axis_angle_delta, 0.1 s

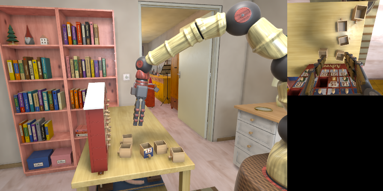R 544 -375 176, 16 -1 -99, -2 100 -1, 70. Base. Camera 650 369 448, -19 -96 -19, -98 20 -2

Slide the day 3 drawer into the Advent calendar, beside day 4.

position: -5.4 2.2 -2.5; rotation: -0.02 1.00 0.03 17.0
base: 0.0 0.0 0.0
